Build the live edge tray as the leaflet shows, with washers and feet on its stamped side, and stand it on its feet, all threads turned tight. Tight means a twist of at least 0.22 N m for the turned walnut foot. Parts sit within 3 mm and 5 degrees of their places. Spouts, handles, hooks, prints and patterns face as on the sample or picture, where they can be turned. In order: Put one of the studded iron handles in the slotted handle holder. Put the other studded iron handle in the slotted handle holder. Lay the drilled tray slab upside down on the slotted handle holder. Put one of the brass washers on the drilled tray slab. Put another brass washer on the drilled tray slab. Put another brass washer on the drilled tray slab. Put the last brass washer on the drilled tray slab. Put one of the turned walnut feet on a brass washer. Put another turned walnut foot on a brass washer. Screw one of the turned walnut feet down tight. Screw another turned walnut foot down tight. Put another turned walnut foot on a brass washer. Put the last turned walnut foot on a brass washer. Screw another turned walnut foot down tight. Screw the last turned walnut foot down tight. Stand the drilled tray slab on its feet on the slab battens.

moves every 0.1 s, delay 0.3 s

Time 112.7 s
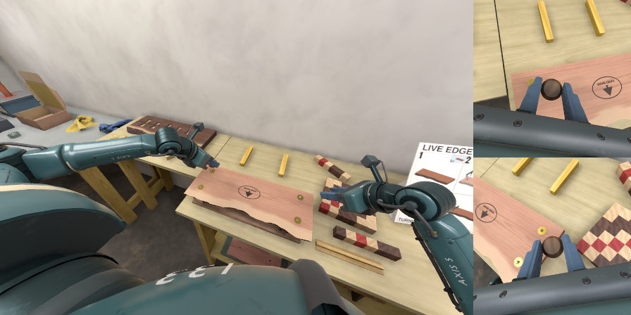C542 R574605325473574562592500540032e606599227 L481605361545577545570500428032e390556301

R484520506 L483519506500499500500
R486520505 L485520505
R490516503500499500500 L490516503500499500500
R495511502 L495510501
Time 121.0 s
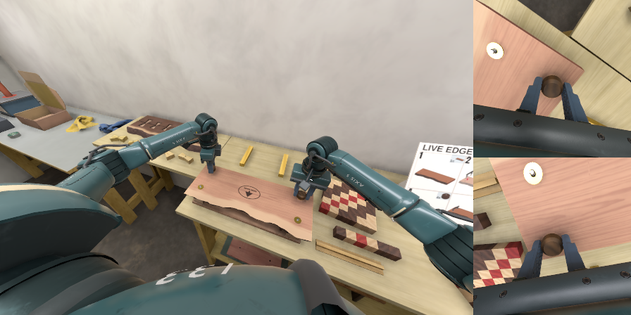C542 R562623335500600500412500548032e597574270 L476623369500600500514500599032e420572319

R500500500501552499500 L499501500499551500500
R500500500500552499500e492511497 L499501500500551501500
R500500500500552500500 L499501500500550501500
R500500500500552500500 L499501500499550501500
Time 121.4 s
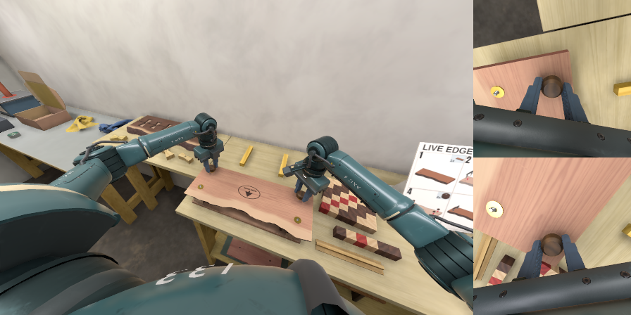C542 R562623335500600500472500596032e595577269 L476622369501600500579500562032e419569320

R500500500500552500500e498502500 L499501500499550501500
R500500500500552500500e501499500 L499501500500550501500
R500500500500552499500e501500500 L499501500500550501500
R500500500500552499500e501500500 L499501500499551501500
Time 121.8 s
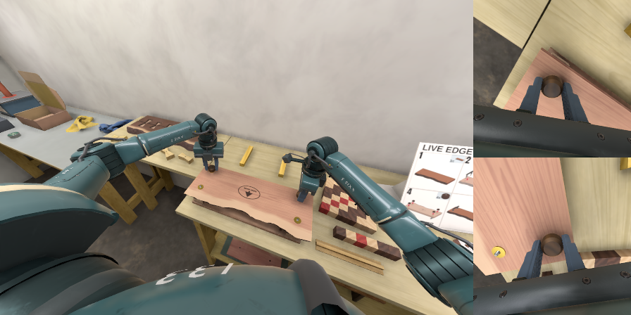C542 R562624335500600500548500588032e591582268 L476623369501600500599499490032e418567321

R500500500500552499500 L499501500499551501500
R500500500500552499500e500499500 L500501500500550501500
R500500500500552499500 L500501500500551500500
R500500500500552500500e501499500 L500501500500551500500
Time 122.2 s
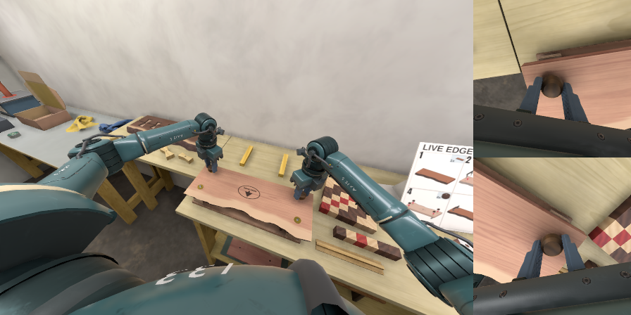C542 R562623335500600500596500527032e592582268 L476623369500600500565499424032e418565321

R500500500500552500500e501499500 L500501500500550501500
R500500500500552499500e500499501 L499501500499550501500
R500500500500552499500e499500501 L499501501499550500500
R500500500499551500500e500499501 L500501501499550500500
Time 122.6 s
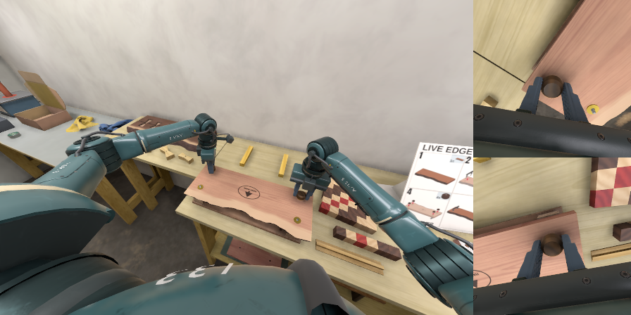C542 R562624335500600500587501450032e592582268 L476623369500600500493500400032e418564322

R500501500499551500500e499500501 L500501500499550501500
R500501500500552499500e499500501 L499501500500551501500
R500501500500553499500e499500500 L499501500499551500500
R500501500499552500500 L499501501499550501500
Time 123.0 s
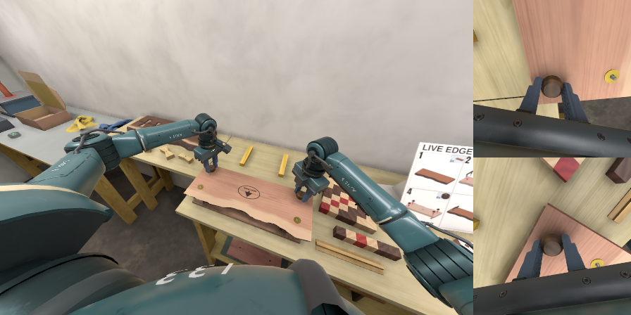C542 R562624335500600500527500404032e592582268 L476623369500600500426500432032e417562322

R500500500499543500500 L500501501500550501500
R500500500500523500500 L499501501500550501500
R500500501500507500500 L499501501500542501500
L499501501500523501500
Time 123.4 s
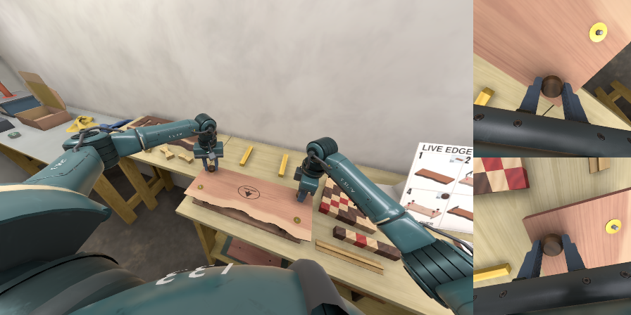C542 R562624335500600500451500413032e591583268 L476623369500600500400500503032e417561322

hold
hold
R500500500500500500510 L500501501500500501510
hold
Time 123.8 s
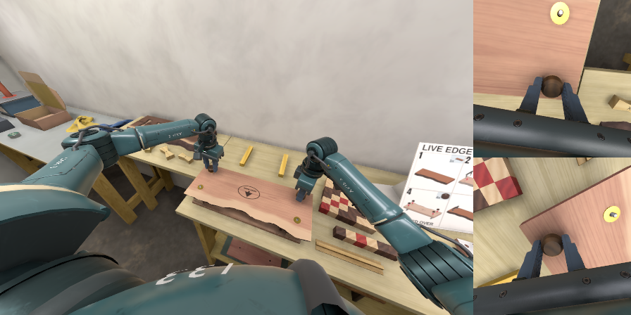C542 R562624335500600500441500420032e590584268 L476623369501600500413501550032e417560323

hold
hold
R500501500500498500500 L500499499500498500500
R500500500500482500500 L500499500501482500500
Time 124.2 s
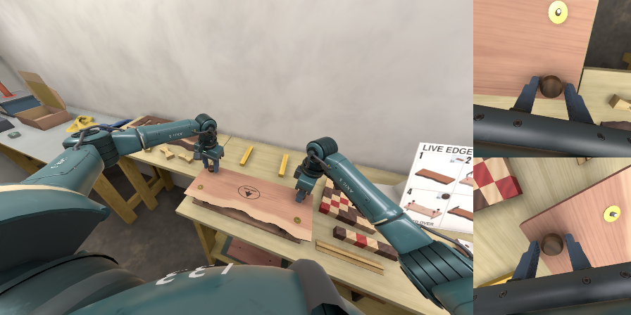C542 R562624335500600500441500420042e590584267 L476623369500600500414500550042e418560323

R500500500500463501500 L500500500501462500500
R500499500500452501500 L500500500500451499500
R500500500500450500500 L500500500500449499500
R500500500500449500500 L500500500501449500500
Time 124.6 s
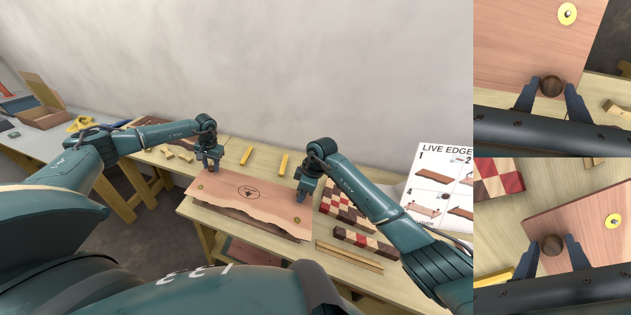C542 R562624335500600500457500410042e590583267 L476623369500600500405500532042e418560323

R500500500500449500500 L500500499501449500500
R500500500500449500500 L501500500500449499500
R500500500500449500500 L500500500500449499500
R500500501500450501500 L500500500500449500500
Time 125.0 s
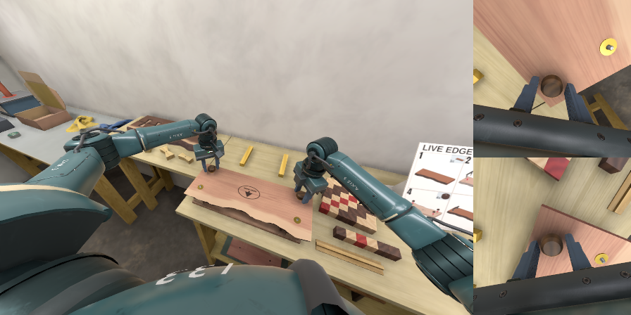C542 R562624335500600500532500405042e594579268 L476623369500600500410500457042e418561322

R500500500500450500500e503495501 L500500500501449500500
R500500500500450500500 L500500500501449500500
R500500500499449500500 L500500500501449500500
R501500500500449500500 L500500500500448500500
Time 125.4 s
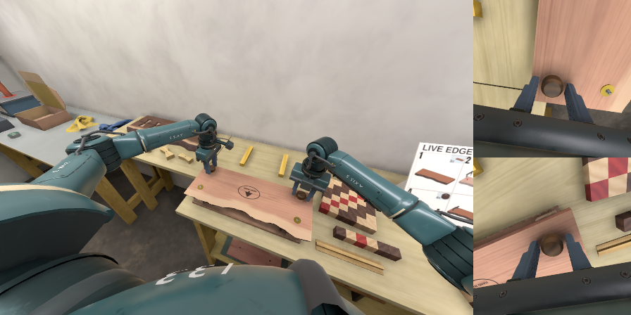C542 R562624335500600500589500454042e597574269 L476623369500600500466500406042e418563322

R500500500500450501500 L500501500500449499500
R500500500500449501500 L501500500501449500500
R500499500500449500500 L501500500501449500500
R500500500500449500500 L500500500501449500500
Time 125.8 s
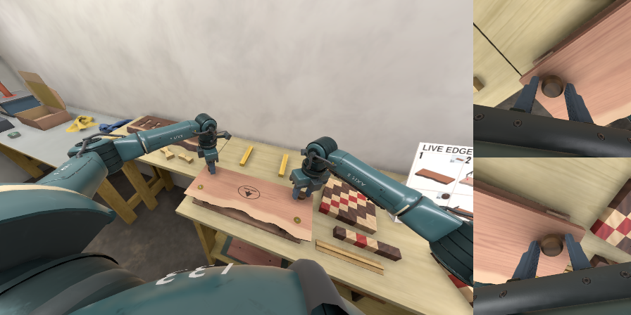C542 R562624335500600500596500529042e598571270 L476623369500600500542500409042e418565321

R500500500500449500500 L500500500500448500500
R500500500500449500500 L500500500500449499500
R500500500500449500500 L500500500501449500500
R500500500499450501500 L500500500501449500500
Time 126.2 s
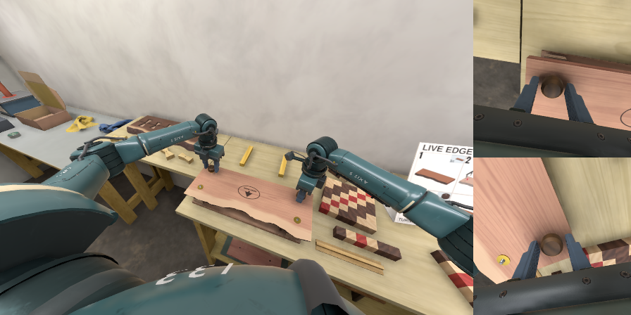C542 R562624335500600500548500588042e599568271 L476623369500600500594500465042e418567321

R500500500499450500500 L501500500501449500500
R500500500500449500500e501498500 L500501499500449500500
R500500500500449501500 L500500500500449500500e500502499
R501500500500449501500 L500500500501449500500
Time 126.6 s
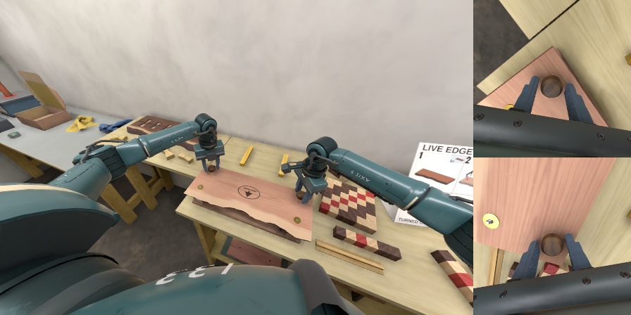C542 R562624335500600500473500596042e600565271 L476623369500600500591500541042e419569320

R500500500500450500500 L500500500501449500500
R500500500500449500500 L500500499500449499500
R500500500500451500500 L500500500500451500500
R500500500500467500500 L500500500501466500500
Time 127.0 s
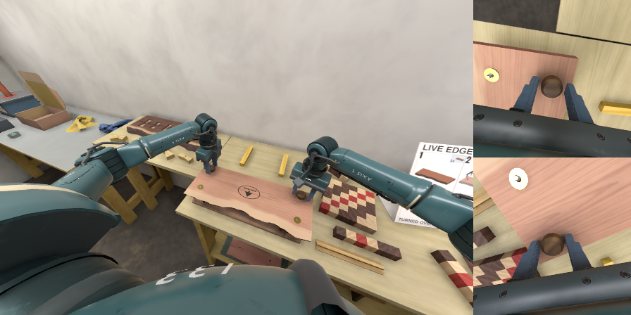C542 R562624335500600500413500550042e601563272 L476623369500600500536500593042e419570320

R500500500500487500500 L500500500501486500500
hold
R500500500500500500486 L500500500500500500485
hold
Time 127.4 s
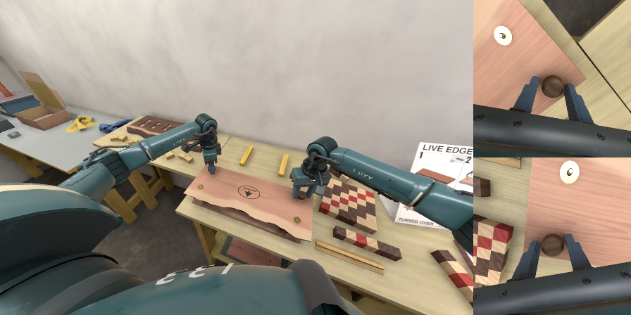C542 R562624335500600500400500494042e601561272 L476623369500600500478500598042e420573319

hold
L500500500
R500500500500502500500 L500500500500502500500
R500500500500518500495 L500500500499518500500
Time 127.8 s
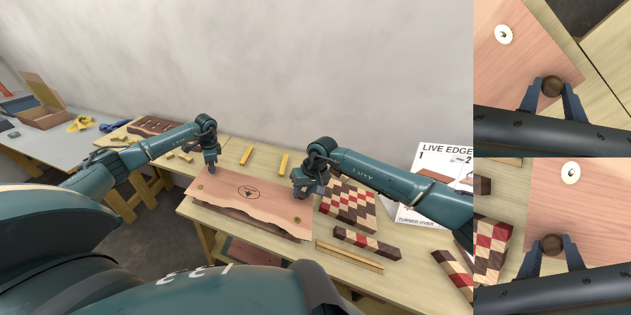C542 R562624335500600500400500493032e601561272 L476623369500600500477500597033e420573319

R500500500500538500500 L500500500499538500500
R500500500500549500500 L500500500499549500500
R500500500500552500500 L500500500499552500500
R500500500500551500500 L500500501500552501500
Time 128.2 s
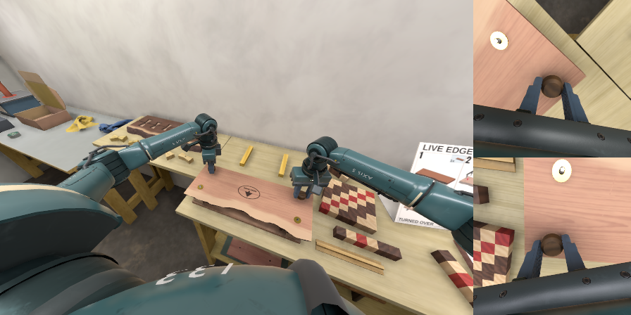C542 R562624335500600500401500513032e601561272 L476623369500600500496500600032e420572319

R500500500500551499500 L500500500500551501500
R500500500500552499500 L500500500499551500500
R500500500500552500500e498509498 L499500500499552500500
R500500500500552500500 L499500500499552501500
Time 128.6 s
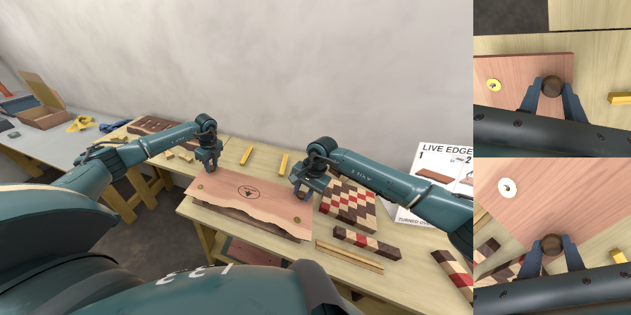C542 R562624335500600500438500579032e601563272 L476623369500600501568500573032e419570320

R500500500500552500500 L499500500499552501500
R500500500500551500500 L500500500500551501500
R500500500500552499500 L500500500500552501500
R500500500500552499500 L500500500500552501500
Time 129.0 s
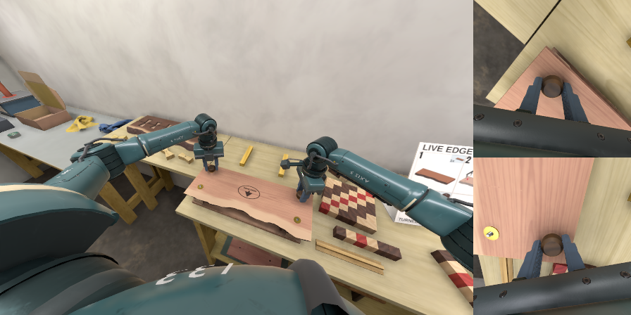C542 R562624335500600500513500599032e600566271 L476623369500600500600500504032e418568320

R500500500500552500500 L500500500499552500500
R500500500500551500500 L500500500499552500500
R500500500500551499500 L500500500500552501500
R500500500500552499500e495510498 L500500500500551501500
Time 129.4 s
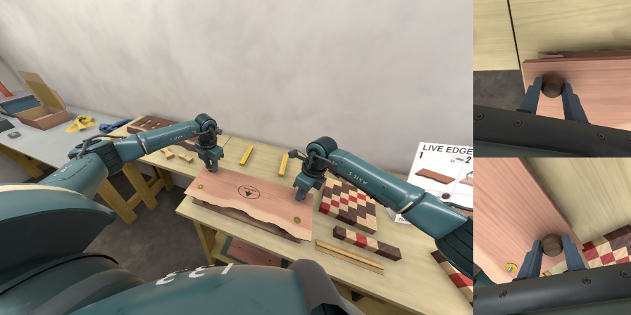C542 R562624335500600500579500561032e599569271 L476623369500600500573500432032e418566321

R500500500500552500500 L500500500499552500500
R500500500501552500500 L500500500499552500500
R500500500500552499500 L500500500500552500500
R500500500500551499500 L500500500500551500500
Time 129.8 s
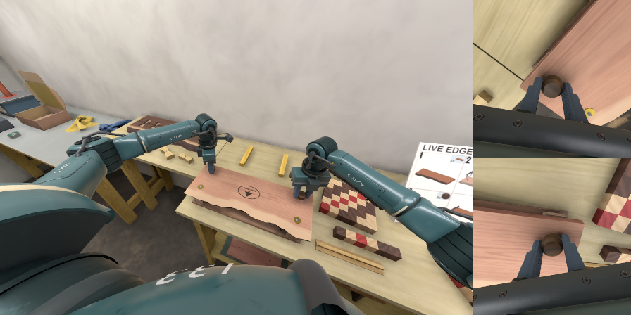C542 R562624335500600500599500487032e598572270 L476623369500600500503500400032e418564321

R500500500500552499500 L499500500499552501500
R500500500500552500500 L499500500499552501500
R500500500500552500500 L499500500499552501500
R500500500499552500500 L499500500499552501500
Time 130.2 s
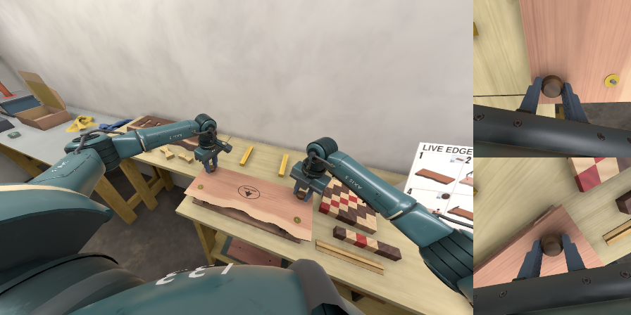C542 R562624335500600500561500421032e596576269 L476623369500600500431500427032e417562322

R500500500499552500500e490512498 L499500500499551501500
R500500500500552500500 L499500500500552501500
R500500500500550500500 L499500500500550501500
R499500500499534500500 L499500500500534501500
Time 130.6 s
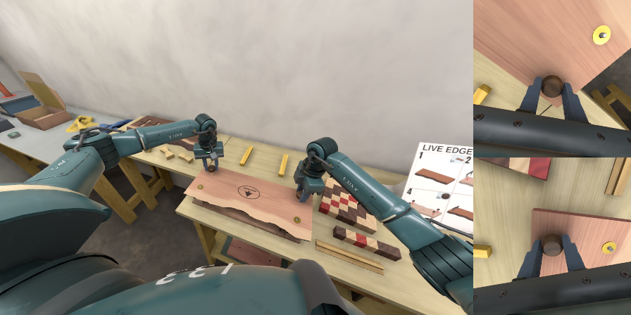C542 R562624335500600500486500401032e593580268 L476623369500600500400500498032e417561322

R499500500500513500500 L499500500500513501500
R500500500500502500500
hold
R500500500500500500510 L499500500500500501510
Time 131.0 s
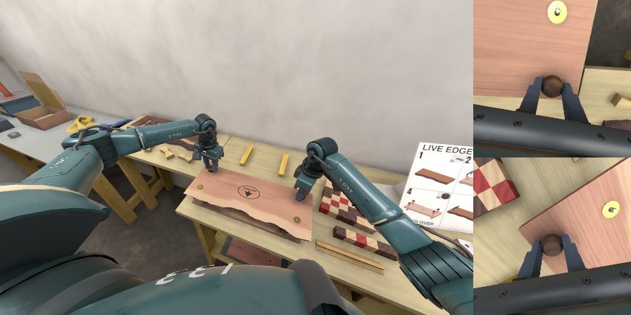C542 R562624335500600500433500426032e590584267 L476623369501600500416501554032e417560322

hold
hold
L501500500
R500500500500498500500 L501500500500499500500
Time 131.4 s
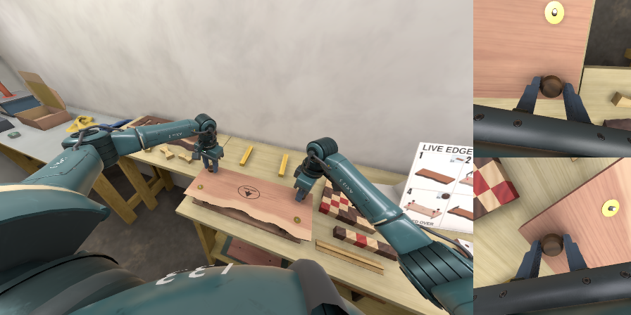C542 R562624335500600500433500426040e590584267 L476623369500600500416500554041e417560322

R500500500500482500500 L501500500500482500500
R500500500500462500500 L500500500501461500500
R500500500500451500500 L500500500501451500500
R500500500500448500500 L500500500500449499500
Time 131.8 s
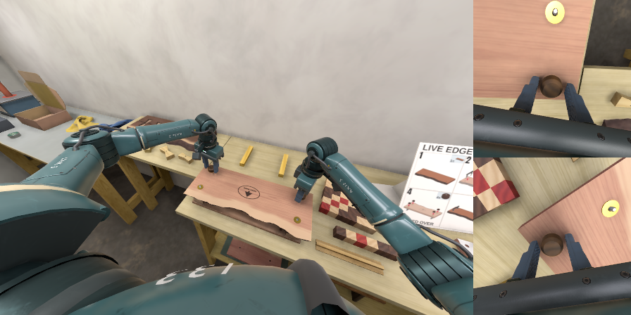C542 R562624335500600500436500423042e590584267 L476623369500600500414500551042e417560323

R500500500500448500500 L500500500501448499500
R500500500500448500500 L500501500501448500500
R500500500500448500500 L500500500500448500500
R500500500499449500500 L500500500500449499500
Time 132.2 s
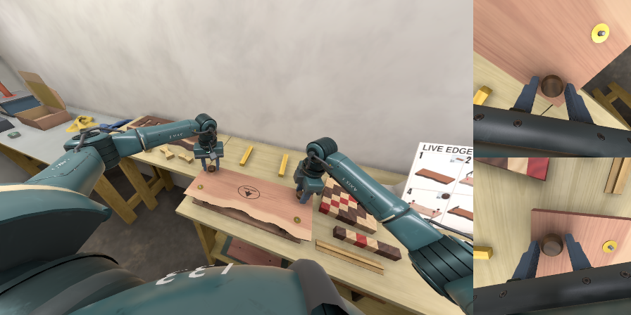C542 R562624335500600500504500400042e593580268 L476623369500600500402500480042e418561322

R500499500500449501500 L500500500501449499500
R500500499500448501500 L500500500501448500500
R500500500500448500500e503495501 L500500500500448500500
R501500500500449500500 L500500500501449500500
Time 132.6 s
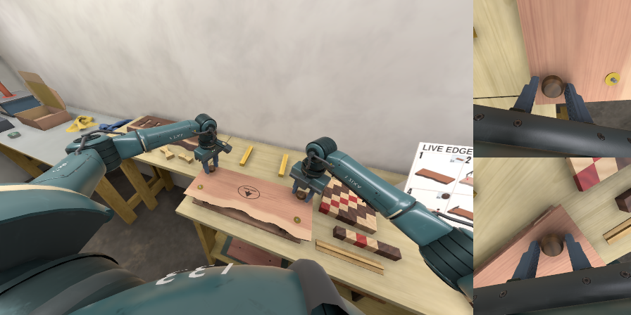C542 R562624335500600500574500432042e596575269 L476623369500600500445500417042e418563322

R500500500500449500500 L500500500501449500500
R500500500500448500500 L501500500500448499500
R500500500500448500500 L501500500500448499500e501501500
R500500501500449501500 L500500500501449500500
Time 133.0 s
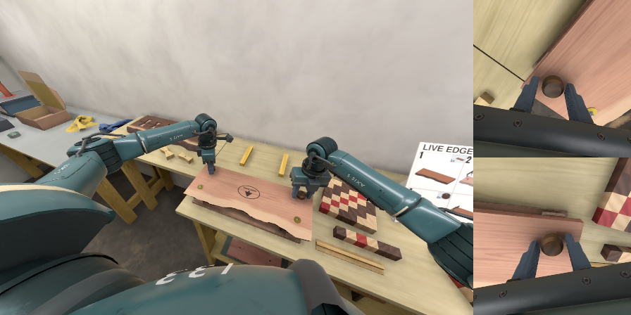C542 R562624335500600500600500504042e598572270 L476623369500600500520500402042e418564321

R500500500499449501500 L500500500501449500500
R500500500500449500500 L500500499500449500500
R500500500500448500500 L500500500500449500500
R500499500500448500500 L500500500501448500500
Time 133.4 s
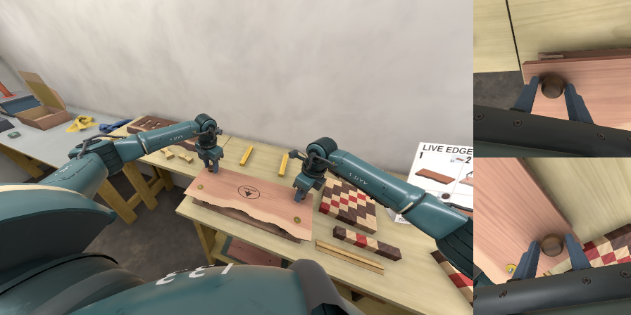C542 R562624335500600500567500574042e599569270 L476623369500600500584500445042e418565321

R501500500500449500500 L500501500501448500500
R500500500500449500500 L500500500501449500500
R500500500499448501500 L500500500500448500500
R500500500499448500500 L500500500500448499500
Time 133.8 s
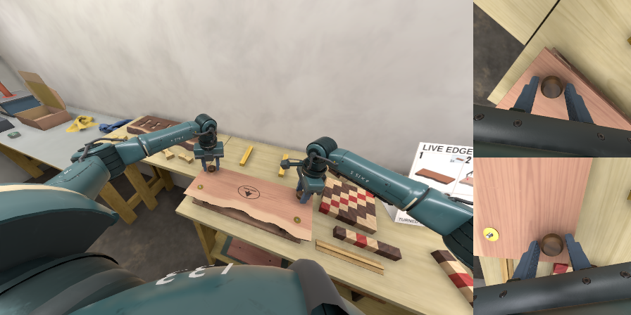C542 R562624335500600500495500600042e600565271 L476623369500600500598500520042e419568320

R500500500500448500500e500498501 L500500500501449500500
R500500500500449500500 L501500500501449500500
R501500500500449500500 L501500500501448500500
R500500500500450501500 L500500500500450500500
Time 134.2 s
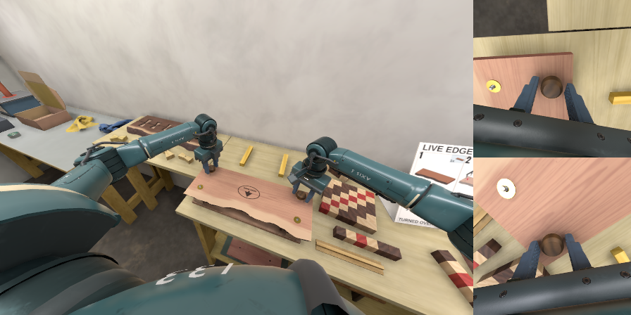C542 R562624335500600500426500567042e601563272 L476623369500600500554500584042e419570320

R500500500500466501500 L500500500500467499500
R500500500500486500500 L500500500500487500500
L500500500500497500500
R500500500500500500486 L500500500500500500485
